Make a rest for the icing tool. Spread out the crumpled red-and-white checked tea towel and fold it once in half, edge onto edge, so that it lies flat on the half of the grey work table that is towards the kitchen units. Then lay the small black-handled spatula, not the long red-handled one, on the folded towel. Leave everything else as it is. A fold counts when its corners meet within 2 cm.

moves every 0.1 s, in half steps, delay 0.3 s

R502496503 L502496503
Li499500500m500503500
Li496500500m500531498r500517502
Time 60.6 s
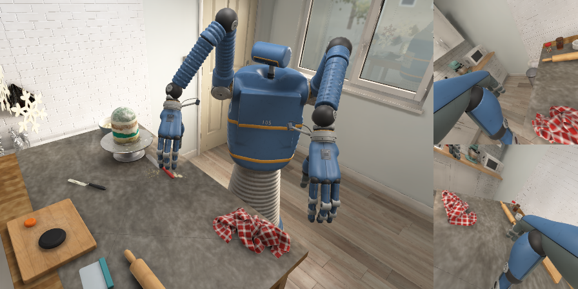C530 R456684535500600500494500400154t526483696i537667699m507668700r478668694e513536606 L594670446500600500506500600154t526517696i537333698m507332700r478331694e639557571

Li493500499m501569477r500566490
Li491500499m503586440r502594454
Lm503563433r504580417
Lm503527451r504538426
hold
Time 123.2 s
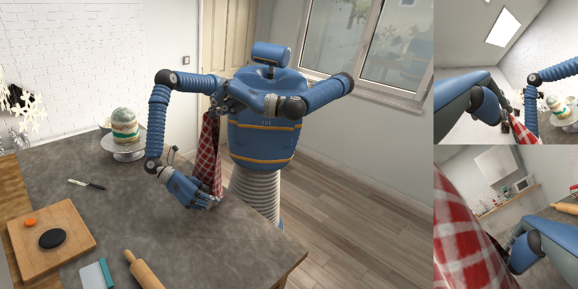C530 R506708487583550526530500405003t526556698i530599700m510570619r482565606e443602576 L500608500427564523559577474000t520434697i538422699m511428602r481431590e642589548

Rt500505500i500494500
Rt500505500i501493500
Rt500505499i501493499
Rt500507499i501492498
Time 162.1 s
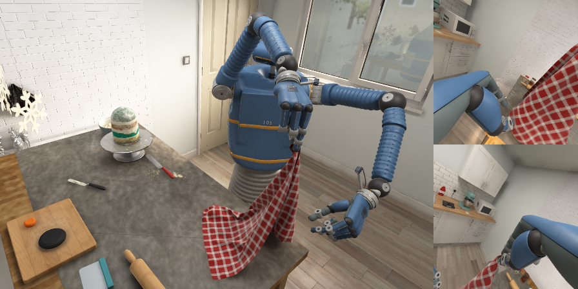C530 R571615452498593463494462408000t527562699i530586701m511572601r481569590e550540614 L610706450415550514516499599020t527457698i528393699m511431620r482435607e707609552

hold
hold
hold
hold
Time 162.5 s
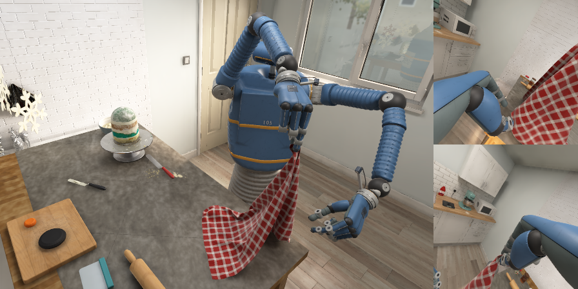C530 R571615452498593463494462408000t527562699i530586701m511572601r481569590e550540614 L610706450415550514516499599020t527457698i528393699m511431620r482435607e707609552

hold
hold
hold
hold
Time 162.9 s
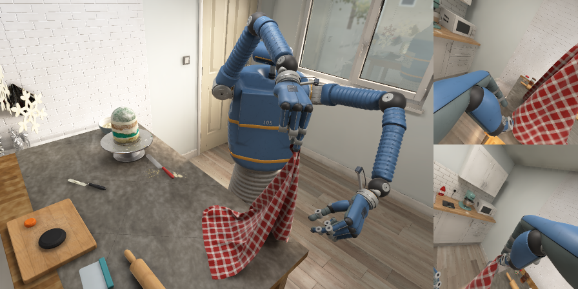C530 R571615452498593463494462408000t527562699i530586701m511572601r481569590e550540614 L610706450415550514516499599020t527457698i528393699m511431620r482435607e707609552

hold
hold
hold
hold
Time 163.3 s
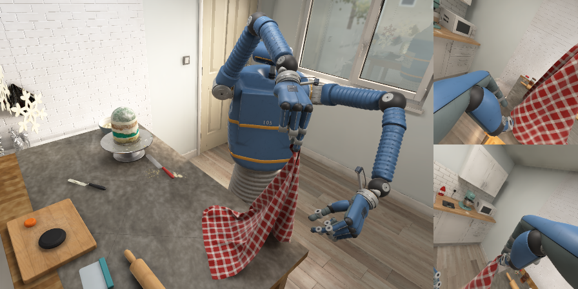C530 R571615452498593463494462408000t527562699i530586701m511572601r481569590e550540614 L610706450415550514516499599020t527457698i528393699m511431620r482435607e707609552

hold
hold
hold
hold
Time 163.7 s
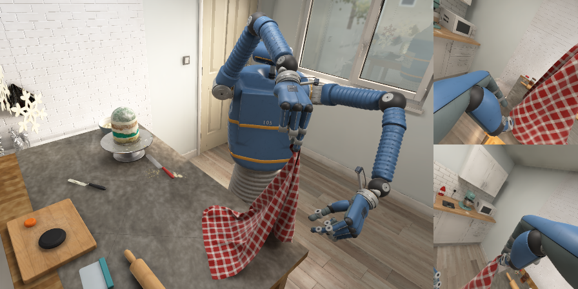C530 R571615452498593463494462408000t527562699i530586701m511572601r481569590e550540614 L610706450415550514516499599020t527457698i528393699m511431620r482435607e707609552

hold
hold
hold
hold
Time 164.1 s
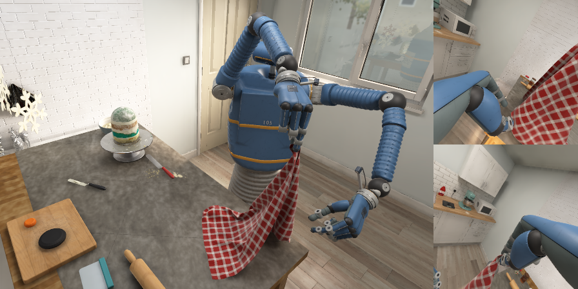C530 R571615452498593463494462408000t527562699i530586701m511572601r481569590e550540614 L610706450415550514516499599020t527457698i528393699m511431620r482435607e707609552

hold
hold
hold
hold
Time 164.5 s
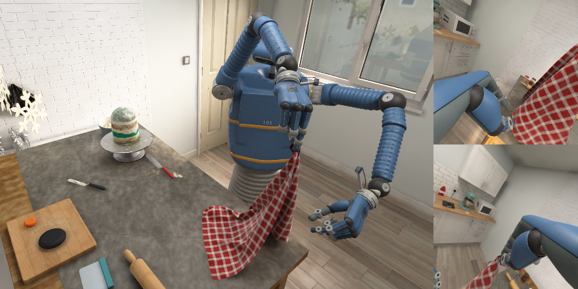C530 R571615452498593463494462408000t527562699i530586701m511572601r481569590e550540614 L610706450415550514516499599020t527457698i528393699m511431620r482435607e707609552

hold
hold
hold
hold
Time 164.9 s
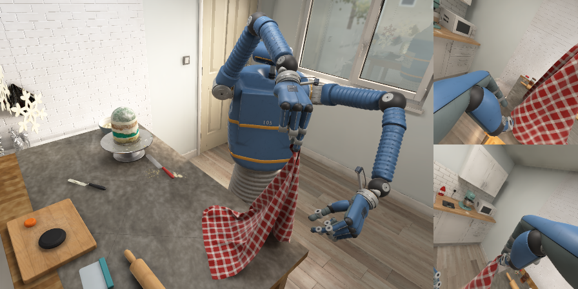C530 R571615452498593463494462408000t527562699i530586701m511572601r481569590e550540614 L610706450415550514516499599020t527457698i528393699m511431620r482435607e707609552

hold
hold
hold
hold
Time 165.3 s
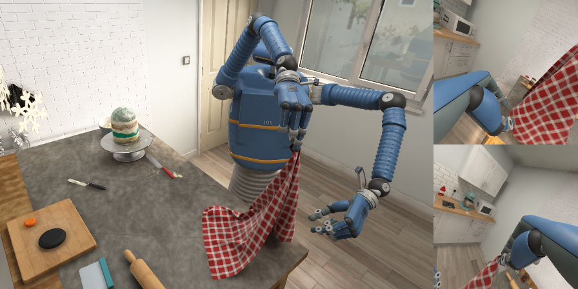C530 R571615452498593463494462408000t527562699i530586701m511572601r481569590e550540614 L610706450415550514516499599020t527457698i528393699m511431620r482435607e707609552

hold
hold
hold
hold
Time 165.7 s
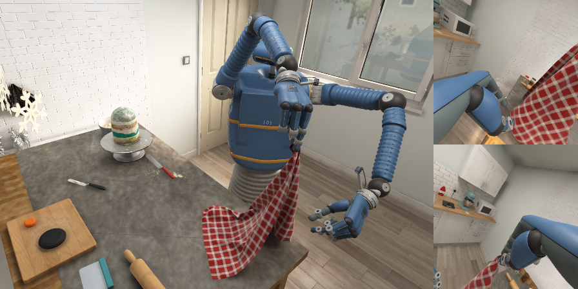C530 R571615452498593463494462408000t527562699i530586701m511572601r481569590e550540614 L610706450415550514516499599020t527457698i528393699m511431620r482435607e707609552

hold
hold
hold
hold
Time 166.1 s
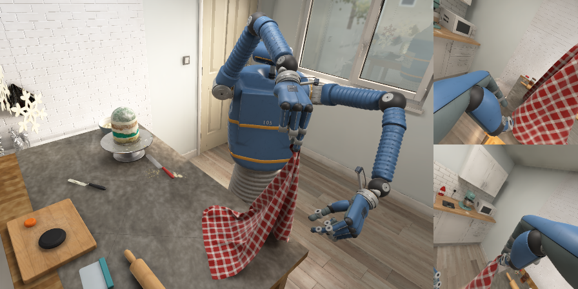C530 R571615452498593463494462408000t527562699i530586701m511572601r481569590e550540614 L610706450415550514516499599020t527457698i528393699m511431620r482435607e707609552

hold
hold
hold
hold
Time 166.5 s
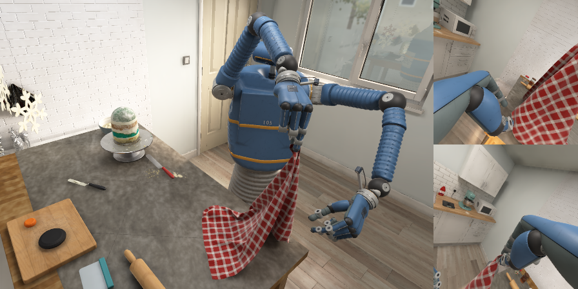C530 R571615452498593463494462408000t527562699i530586701m511572601r481569590e550540614 L610706450415550514516499599020t527457698i528393699m511431620r482435607e707609552

hold
hold
hold
hold
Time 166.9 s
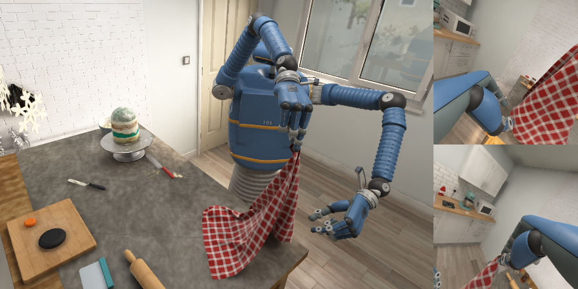C530 R571615452498593463494462408000t527562699i530586701m511572601r481569590e550540614 L610706450415550514516499599020t527457698i528393699m511431620r482435607e707609552

hold
hold
hold
hold
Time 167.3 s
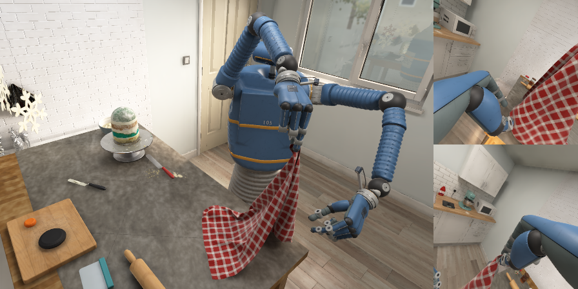C530 R571615452498593463494462408000t527562699i530586701m511572601r481569590e550540614 L610706450415550514516499599020t527457698i528393699m511431620r482435607e707609552

hold
hold
hold
hold
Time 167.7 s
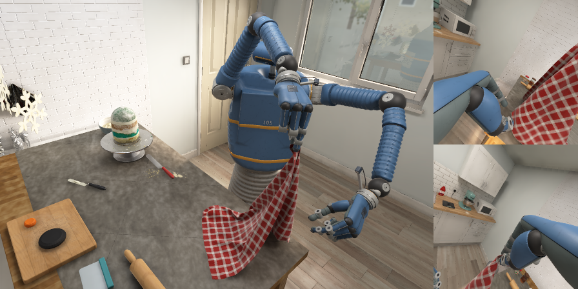C530 R571615452498593463494462408000t527562699i530586701m511572601r481569590e550540614 L610706450415550514516499599020t527457698i528393699m511431620r482435607e707609552

hold
hold
hold
hold
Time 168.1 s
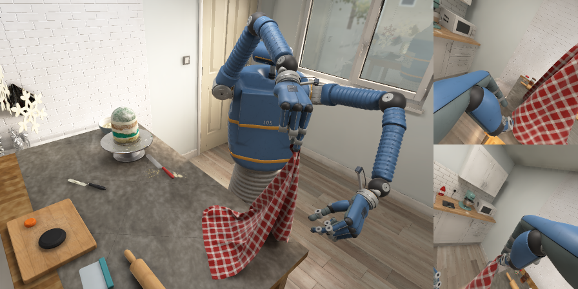C530 R571615452498593463494462408000t527562699i530586701m511572601r481569590e550540614 L610706450415550514516499599020t527457698i528393699m511431620r482435607e707609552

hold
hold
hold
hold
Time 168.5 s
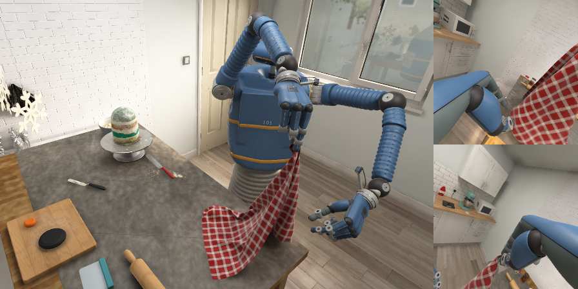C530 R571615452498593463494462408000t527562699i530586701m511572601r481569590e550540614 L610706450415550514516499599020t527457698i528393699m511431620r482435607e707609552

hold
hold
hold
hold
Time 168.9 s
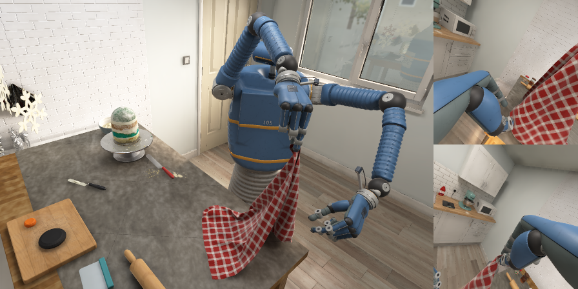C530 R571615452498593463494462408000t527562699i530586701m511572601r481569590e550540614 L610706450415550514516499599020t527457698i528393699m511431620r482435607e707609552

hold
hold
hold
hold
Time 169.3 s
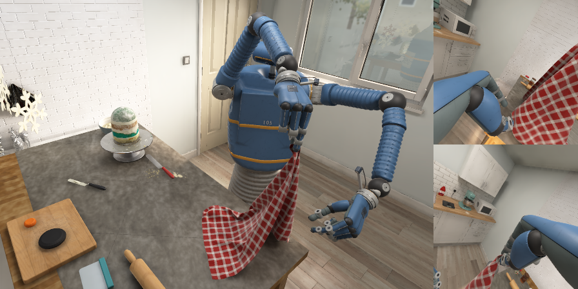C530 R571615452498593463494462408000t527562699i530586701m511572601r481569590e550540614 L610706450415550514516499599020t527457698i528393699m511431620r482435607e707609552

hold
hold
hold
hold
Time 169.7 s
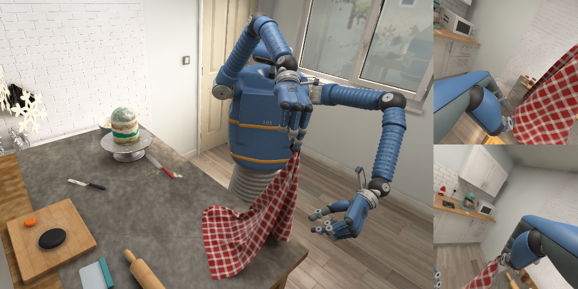C530 R571615452498593463494462408000t527562699i530586701m511572601r481569590e550540614 L610706450415550514516499599020t527457698i528393699m511431620r482435607e707609552

hold
hold
hold
hold
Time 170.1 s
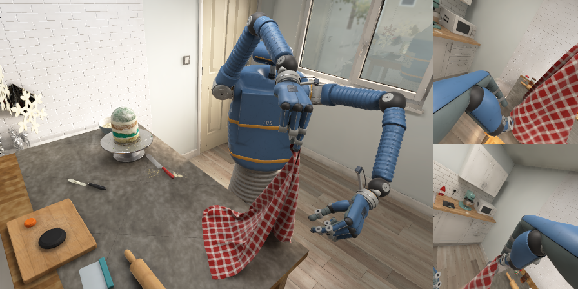C530 R571615452498593463494462408000t527562699i530586701m511572601r481569590e550540614 L610706450415550514516499599020t527457698i528393699m511431620r482435607e707609552

hold
hold
hold
hold
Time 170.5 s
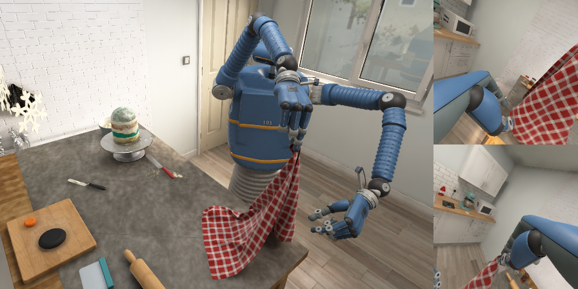C530 R571615452498593463494462408000t527562699i530586701m511572601r481569590e550540614 L610706450415550514516499599020t527457698i528393699m511431620r482435607e707609552

hold
hold
hold
hold
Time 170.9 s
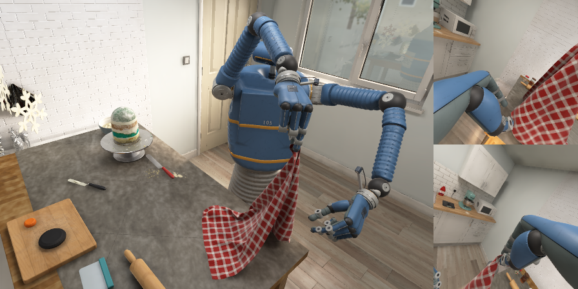C530 R571615452498593463494462408000t527562699i530586701m511572601r481569590e550540614 L610706450415550514516499599020t527457698i528393699m511431620r482435607e707609552

hold
hold
hold
hold
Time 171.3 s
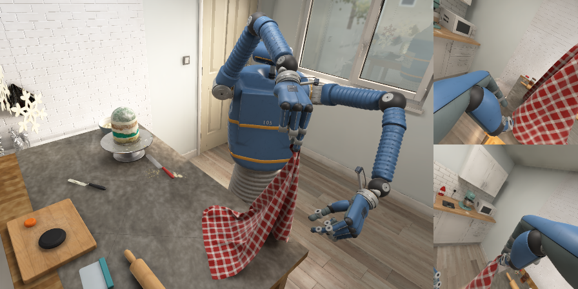C530 R571615452498593463494462408000t527562699i530586701m511572601r481569590e550540614 L610706450415550514516499599020t527457698i528393699m511431620r482435607e707609552

hold
hold
hold
hold
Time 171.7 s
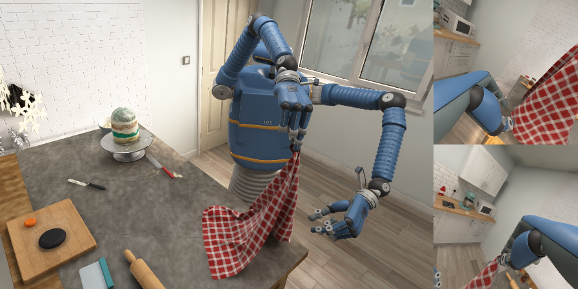C530 R571615452498593463494462408000t527562699i530586701m511572601r481569590e550540614 L610706450415550514516499599020t527457698i528393699m511431620r482435607e707609552

hold
hold
hold
hold
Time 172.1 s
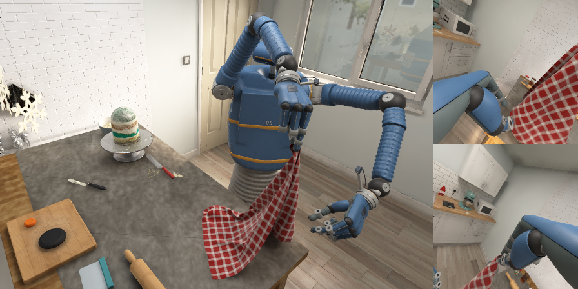C530 R571615452498593463494462408000t527562699i530586701m511572601r481569590e550540614 L610706450415550514516499599020t527457698i528393699m511431620r482435607e707609552

hold
hold
hold
hold
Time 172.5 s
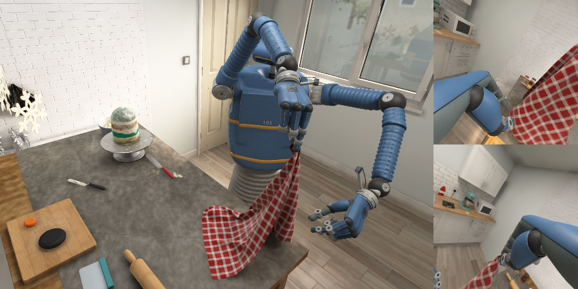C530 R571615452498593463494462408000t527562699i530586701m511572601r481569590e550540614 L610706450415550514516499599020t527457698i528393699m511431620r482435607e707609552

hold
hold
hold
hold
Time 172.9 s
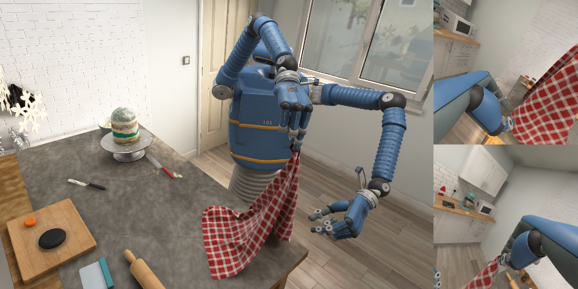C530 R571615452498593463494462408000t527562699i530586701m511572601r481569590e550540614 L610706450415550514516499599020t527457698i528393699m511431620r482435607e707609552

hold
hold
hold
hold
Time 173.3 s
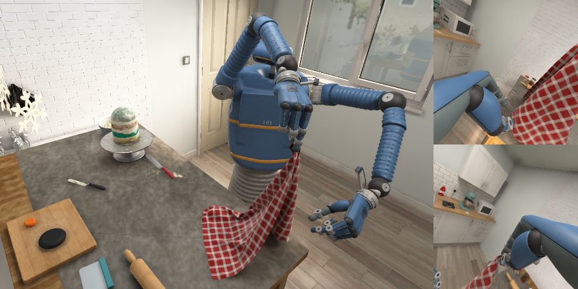C530 R571615452498593463494462408000t527562699i530586701m511572601r481569590e550540614 L610706450415550514516499599020t527457698i528393699m511431620r482435607e707609552

hold
hold
hold
hold
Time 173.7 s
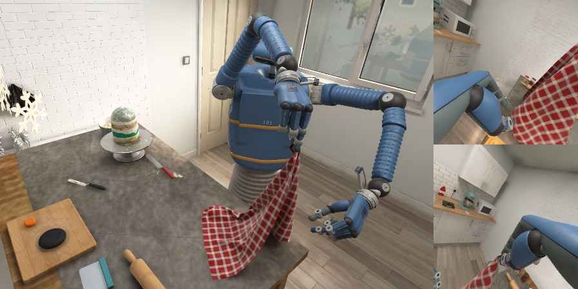C530 R571615452498593463494462408000t527562699i530586701m511572601r481569590e550540614 L610706450415550514516499599020t527457698i528393699m511431620r482435607e707609552

hold
hold
hold
hold
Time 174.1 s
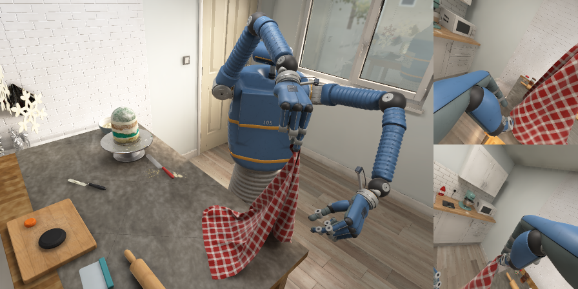C530 R571615452498593463494462408000t527562699i530586701m511572601r481569590e550540614 L610706450415550514516499599020t527457698i528393699m511431620r482435607e707609552

hold
hold
hold
hold
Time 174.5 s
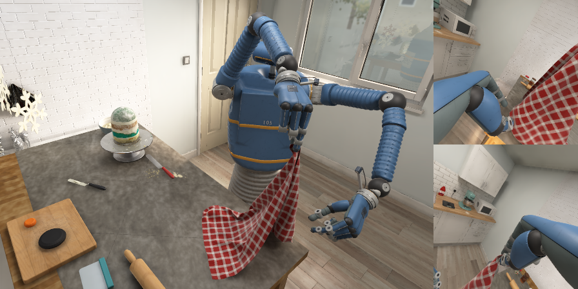C530 R571615452498593463494462408000t527562699i530586701m511572601r481569590e550540614 L610706450415550514516499599020t527457698i528393699m511431620r482435607e707609552

hold
hold
hold
hold
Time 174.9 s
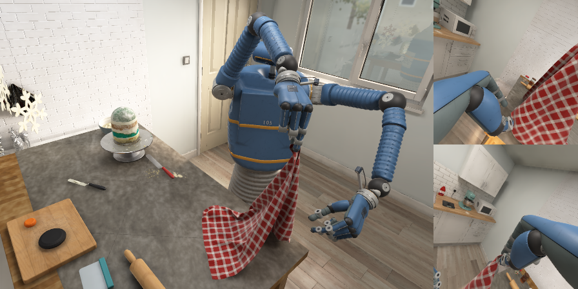C530 R571615452498593463494462408000t527562699i530586701m511572601r481569590e550540614 L610706450415550514516499599020t527457698i528393699m511431620r482435607e707609552

hold
hold
hold
hold
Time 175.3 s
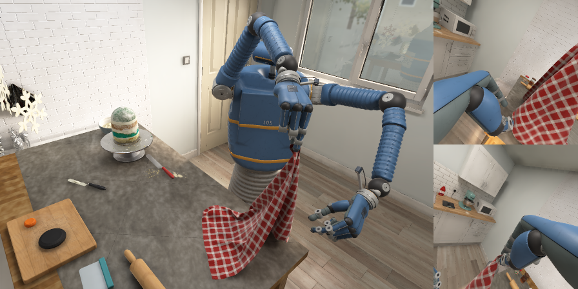C530 R571615452498593463494462408000t527562699i530586701m511572601r481569590e550540614 L610706450415550514516499599020t527457698i528393699m511431620r482435607e707609552

hold
hold
hold
hold
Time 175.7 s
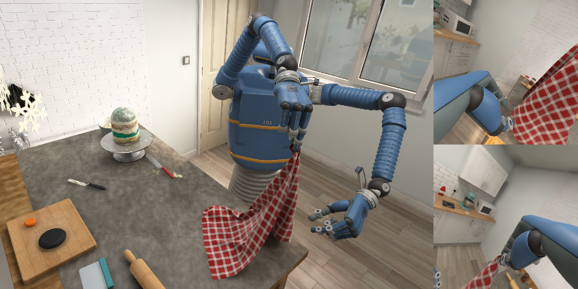C530 R571615452498593463494462408000t527562699i530586701m511572601r481569590e550540614 L610706450415550514516499599020t527457698i528393699m511431620r482435607e707609552

hold
hold
hold
hold
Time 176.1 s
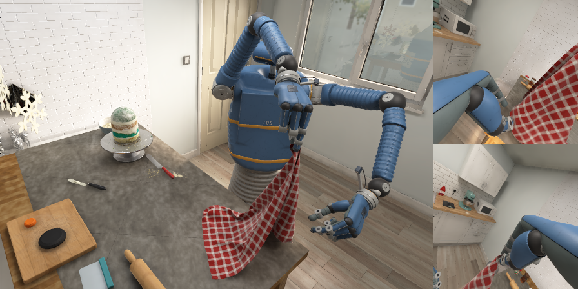C530 R571615452498593463494462408000t527562699i530586701m511572601r481569590e550540614 L610706450415550514516499599020t527457698i528393699m511431620r482435607e707609552

hold
hold
hold
hold
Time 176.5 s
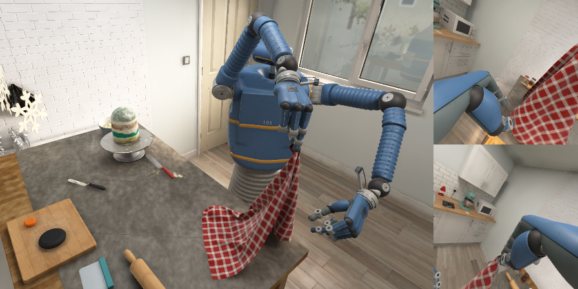C530 R571615452498593463494462408000t527562699i530586701m511572601r481569590e550540614 L610706450415550514516499599020t527457698i528393699m511431620r482435607e707609552

hold
hold
hold
hold
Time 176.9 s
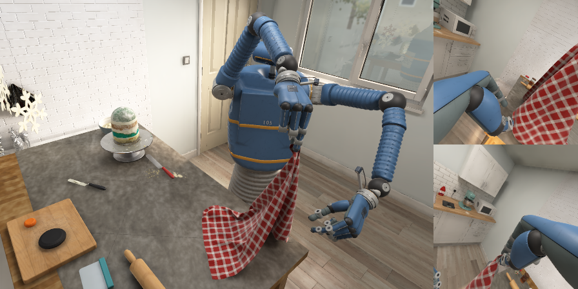C530 R571615452498593463494462408000t527562699i530586701m511572601r481569590e550540614 L610706450415550514516499599020t527457698i528393699m511431620r482435607e707609552

hold
hold
hold
hold
